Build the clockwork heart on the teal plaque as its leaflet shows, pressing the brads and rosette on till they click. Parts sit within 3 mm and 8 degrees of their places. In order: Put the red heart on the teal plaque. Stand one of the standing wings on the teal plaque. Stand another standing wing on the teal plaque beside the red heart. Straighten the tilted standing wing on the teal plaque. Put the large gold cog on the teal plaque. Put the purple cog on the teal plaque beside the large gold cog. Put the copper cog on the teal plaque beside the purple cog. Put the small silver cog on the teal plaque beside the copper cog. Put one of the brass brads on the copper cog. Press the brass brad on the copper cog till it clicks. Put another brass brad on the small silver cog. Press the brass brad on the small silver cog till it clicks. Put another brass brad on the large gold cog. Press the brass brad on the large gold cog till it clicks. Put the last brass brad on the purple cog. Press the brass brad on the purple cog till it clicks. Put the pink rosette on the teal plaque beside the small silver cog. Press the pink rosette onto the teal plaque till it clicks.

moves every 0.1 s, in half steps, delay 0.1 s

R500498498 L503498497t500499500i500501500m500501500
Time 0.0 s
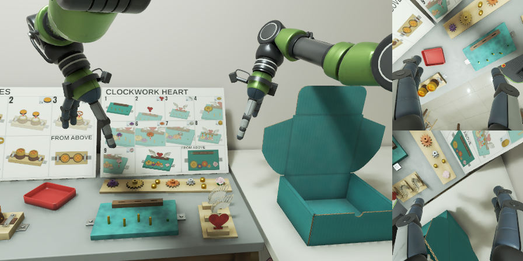C520 R537562446485596524536483592126t500425646i512574647m488574647e591510371 L436559412497598520583513446126t500575645i512426647m488426647e471483340

L511500499504500501500t500491500i500509500m500509500
L522506504507500504500t500488500i500512500m500512500
L539514508513500507500t500489500i500511500m500511500
L559520513520502509500t500489500i500511500m500511500
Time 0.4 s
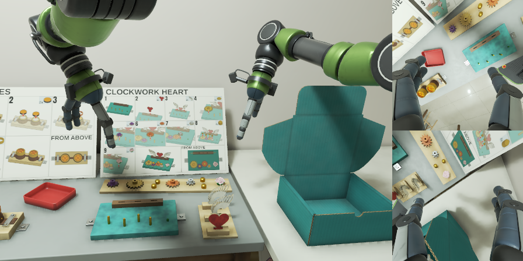C520 R536562446485596524536483592126t500425646i512574647m488574647e590510371 L438560413496597522583515447113t500566646i512436647m488436647e472485339

L576522511524504510500t500489500i500511500m500511500
L589520508526506511500t500489500i500511500m500511500
L594514504526508511500t500489500i500511500m500511500
L598510498524510510500t500489500i500511500m500511500
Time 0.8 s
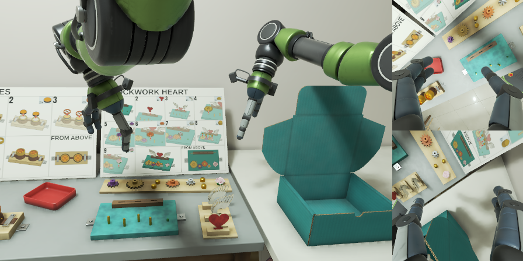C520 R537562446485596524536483592126t500425646i512574647m488574647e590510371 L449563415491594534581527448088t500553646i512448647m488448647e482497332

L599504492522510510500t500489500i500511500m500511500
L598502488520512509500t500489500i500512500m500512500
L599498486519514507500t500489500i500512500m500512500
L597496484517514506500t500488500i500512500m500512500
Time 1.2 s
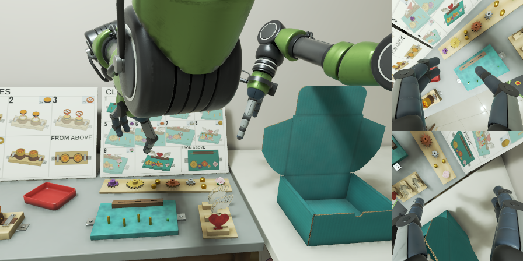C520 R537562446485596524536483592126t500425646i512574647m488574647e590510371 L465564415488588545576537447063t500541646i512461647m488461647e493508321

L596494481513516505500t500488500i500512500m500512500
L596492481511516505500t500487500i500513500m500513500
L594492479511518505500t500487500i500513500m500513500
L594490479509520504500t500495499i500504499m500504499
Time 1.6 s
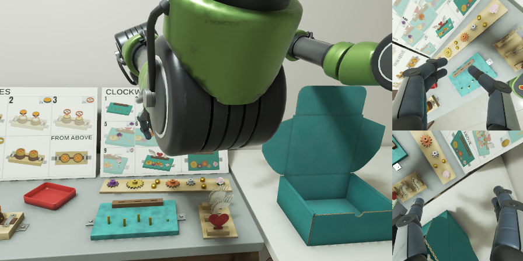C520 R537562446485596524536483592126t500425646i512574647m488574647e590510371 L480563412490584553570544444034t500526646i512475647m488475647e501513312

L595490477508522502500t500486495i500511497m500511497
L595488477506522501500t500496499i500503499m500503499
L593490474506522501500t500487495i500510497m500510497
L593488474505522503500t500503502i500500501m500500501
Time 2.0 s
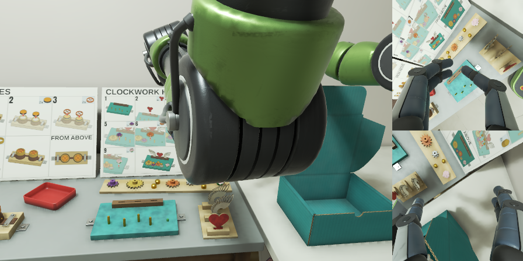C520 R537562446485596524536483592126t500425646i512574647m488574647e590510371 L495562409495582557562548438015t500516644i512483645m488483645e507516305

L594490473505522503500t500495499i500505499m500505499
L594488473503524503500t500505503i500497502m500497502
L592490472503524503500t500504502
L592488472504524501500
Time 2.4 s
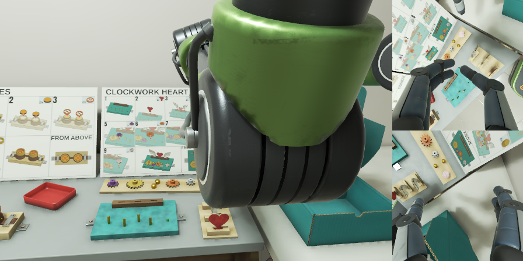C520 R537562446485596524536483592126t500425646i512574647m488574647e590509371 L510560405500580560553550432011t500514644i512486646m488486646e511518299

L592488472506524501500
L591488474506524501500
L588488473506524501500
L583488476506522501500
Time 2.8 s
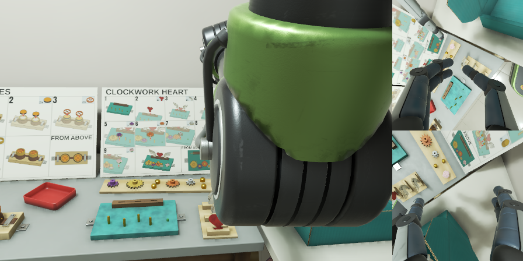C520 R537562446485596524536483592126t500425646i512574647m488574647e590509371 L525558401507579561544553427017t500518646i512484646m488484646e513519295

L570490479506518500500
L556492481504514499500
L538494487504510499500
hold
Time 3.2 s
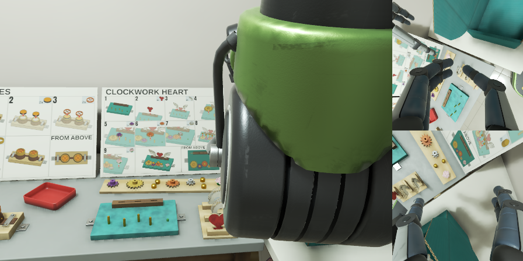C520 R537562446485596524536483592126t500425646i512574647m488574647e590509371 L536557398512577563536555425017t500518646i512484646m488484646e515520292

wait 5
L499498496
hold
hold
hold
R500500502497504497500
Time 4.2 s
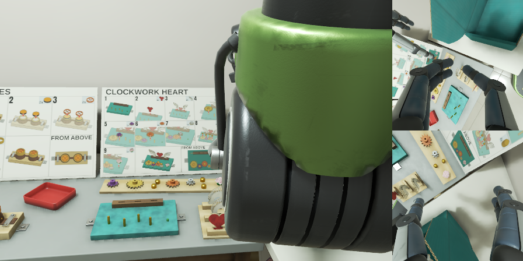C520 R537562446485596524536483592126t500425646i512574647m488574647e590509371 L538557398514576563535556425017t500518646i512484646m488484646e515520291

R500500506493508496500
R498498514489514493500
R501496519487518493500 L500498498
R503490530486524492500
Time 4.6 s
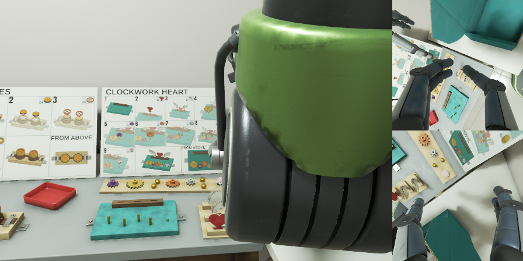C520 R537562447488597520540486591126t500425646i512574647m488574647e589508374 L538557398514576563535556425017t500518646i512484646m488484646e515520291

R510484542487528493500
R525468564495534497500
R541456583504536501500
R555442593514532508500
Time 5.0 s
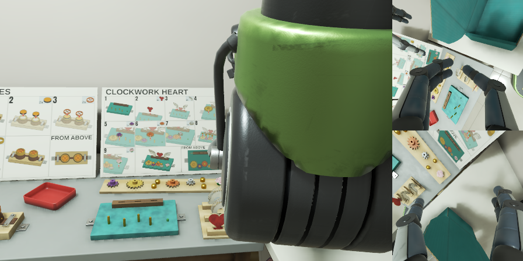C520 R539559455494599516553489584126t500425646i512574647m488574647e587503381 L537557398514576563535556425017t500518646i512484646m488484646e515520291

R564434597524528510500
R571428593530520512500
R574424589532514510500
R578420584531510508500
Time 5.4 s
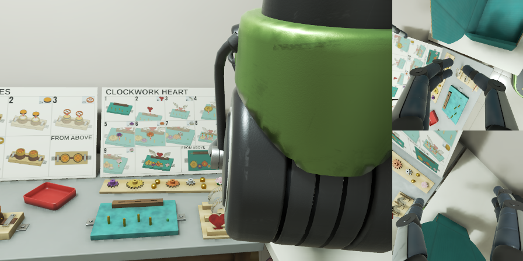C520 R549549471492595529566483574126t500425646i512574647m488574647e591501385 L538556398514576563535556425017t500518646i512484646m488484646e515520291

R578416582530506506500
R579414578528504503500
R579414576527502501500
R579414572525502500500
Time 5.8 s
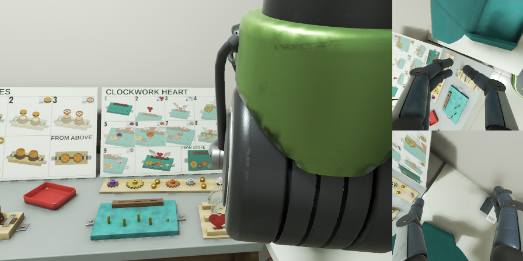C520 R561536484490589544569474568126t500425646i512574647m488574647e597500389 L538557398514576563535556425017t500518646i512484646m488484646e515520291

R575416569525502500500
R566428558523502500500
R553442545518500501500
R532462527513500499500
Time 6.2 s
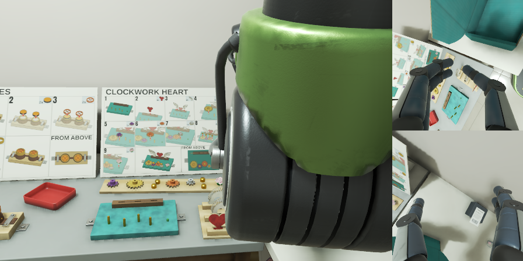C520 R573524496490583555569466563126t500425646i512574647m488574647e601497394 L538557398514576563535556425017t500518646i512484646m488484646e515520291

hold
hold
hold
hold
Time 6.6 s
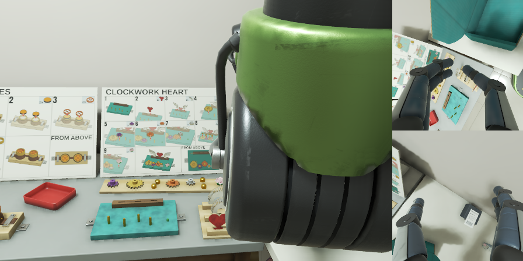C520 R576520499491581558569463562126t500425646i512574647m488574647e603496395 L538557398514576563535556425017t500518646i512484646m488484646e515520291

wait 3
R500496494
R498494493
hold
hold
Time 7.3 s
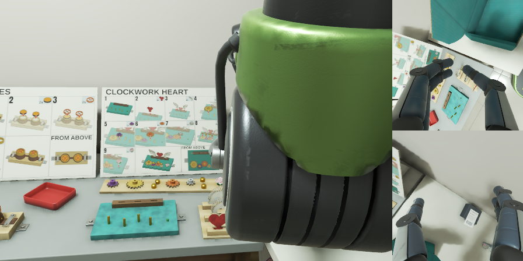C520 R576520498491581558569463562126t500425646i512574647m488574647e603496395 L538557398514576563535556425017t500518646i512484646m488484646e515520291

R499498496
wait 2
B500502498
B502510492
B504521482
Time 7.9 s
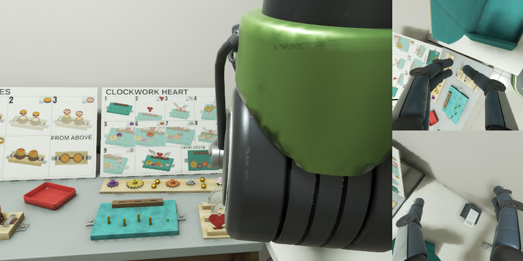C520 R577520498491581558570463562126t500425646i512574647m488574647e603496395 L538557398514577563534556424017t500518646i512484646m488484646e515520291

B506532472
B507541464
B509550456
B511557450
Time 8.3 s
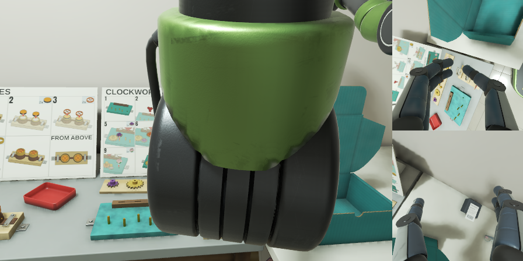C520 R581520492496581559575463555126t500425646i512574647m488574647e599496388 L534557396519577561528556422017t500518646i512484646m488484646e504520291

B513562445
B514566441
B514568439
B514568439
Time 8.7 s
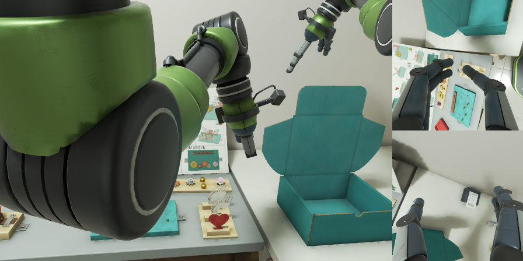C520 R588520480506581559583463542126t500425646i512574647m488574647e590496376 L526556393529576557515556418017t500518646i512484646m488484646e480520295

B514566441
B513563444
B511557449
B509550456
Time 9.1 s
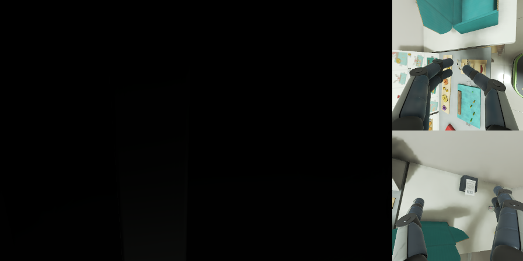C520 R593520467516581557589463528126t500425646i512574647m488574647e577496364 L517556392539576552501556417017t500518646i512484646m488484646e456520303

B508542463
B506533471
B504522480
B501511490
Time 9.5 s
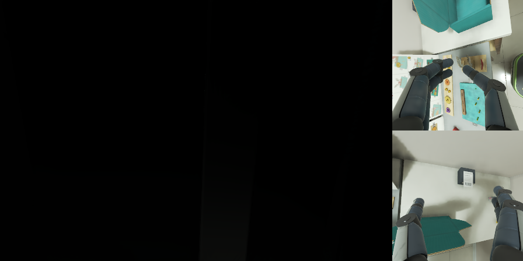C520 R595520460521581555591463519126t500425646i512574647m488574647e568496357 L512556392544576547492556417017t500518646i512484646m488484646e440520310

B503505496
B508506496
B517513492
R495500505500500500500 B525521488
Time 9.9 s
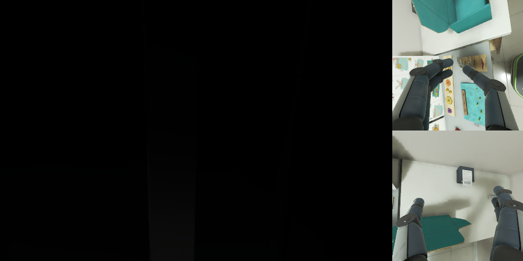C520 R597520459522581555592464517126t500425646i512574647m488574647e566496357 L512556393544576547491556418017t500518646i512484646m488484646e437520313

B533528484
B539533481
B545537478
B549540476
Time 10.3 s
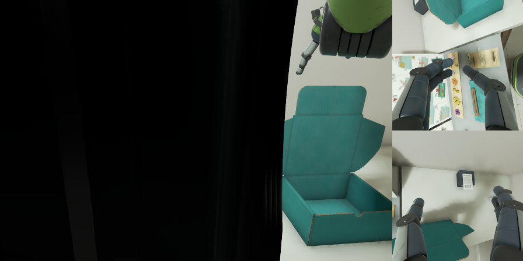C520 R593520469525581554592463513126t500425646i512574647m488574647e559496367 L505557407547576544487556418017t500518646i512484646m488484646e428520328

B552542474
B554543473
B555543473
B554543474
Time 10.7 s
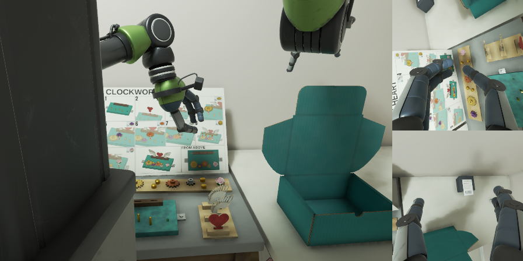C520 R591520483529581552593463505126t500425646i512574647m488574647e549496383 L498556428550576541480556419017t500518646i512484646m488484646e416520355

B552542475
B548540476
B543536478
B538531481
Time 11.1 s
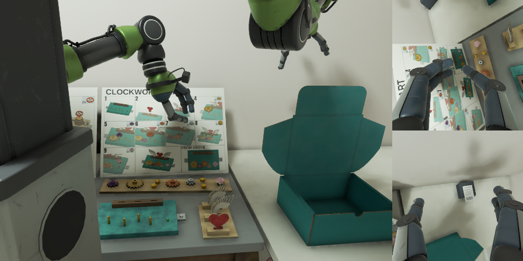C520 R588520497533581549593463499126t500425646i512574647m488574647e540496400 L492557449553576537475556421017t500518646i512484646m488484646e405520382

B531525485
B523519489
B515513492
B508506496
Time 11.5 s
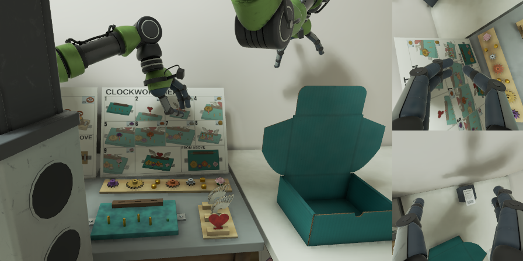C520 R588520505535581548593463495126t500425646i512574647m488574647e535496411 L490557461554576535472556422017t500518646i512484646m488484646e399520400

hold
hold
hold
hold
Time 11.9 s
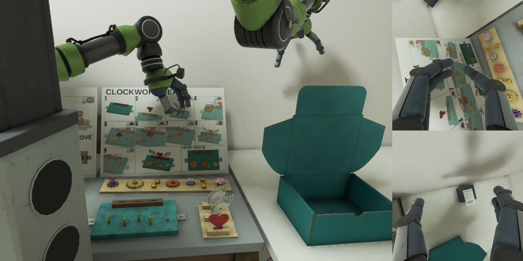C520 R588520505535581548593463494126t500425646i512574647m488574647e534496413 L490556461554576535471556422017t500518646i512484646m488484646e398520402

hold
hold
R496498499
hold
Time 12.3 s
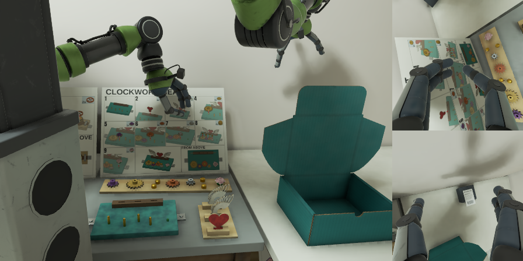C520 R588520506535581548593463495126t500425646i512574647m488574647e534496413 L490557462554577535471556422017t500518646i512484646m488484646e399520402

hold
R497500497 L499502498
R496512499e501512502 L498514500e501514502
R496530501e501530504 L498530501e503532503
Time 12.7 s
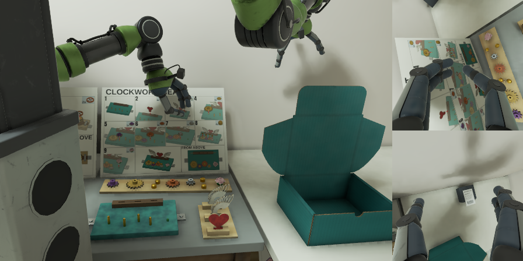C520 R588520505535581548593463494126t500425646i512574647m488574647e534496413 L490557462554576535471556422017t500518646i512484646m488484646e399520402

R496544499e501544502 L496544499e501548502
R498544500e501546502 L496546499e501550502
R499532498e501536502 L499534498e501538502
hold
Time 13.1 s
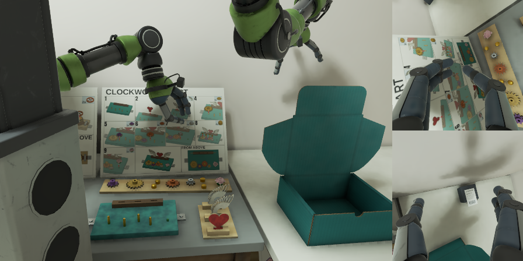C520 R588528506535581548593463494126t500425646i512574647m488574647e534503413 L490564462554577535471556422017t500518646i512484646m488484646e399527402

R497504497
hold
L496500499
hold
hold
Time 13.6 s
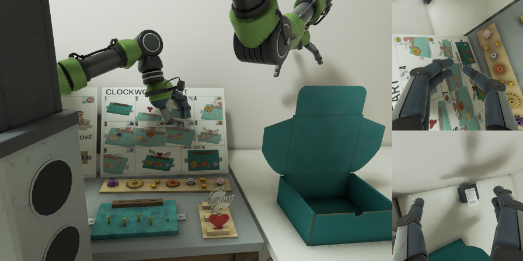C520 R588528505535581548593463494126t500425646i512574647m488574647e534504413 L490565462554576535471556422017t500518646i512484646m488484646e399528402

L503508474497498495500
L510518445493494488500
L518530407486490482500
L522536382481486477500
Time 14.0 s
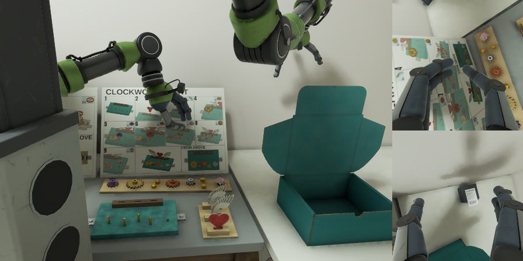C520 R588528506535581548593463494126t500425646i512574647m488574647e534504413 L491567457556575534474555421017t500518646i512484646m488484646e397529401

L522540367477484476500
L523542361474484475500
L522544359469484476500
L522546359467484477500
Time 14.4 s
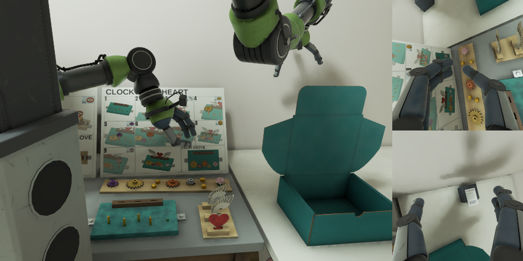C520 R588528505535581548593463494126t500425646i512574647m488574647e534504413 L496573437563572530488547413017t500518646i512484646m488484646e388529394

L520546358464482478500
L520544358462482480500
L520542358461482484500
L520542358460482486500
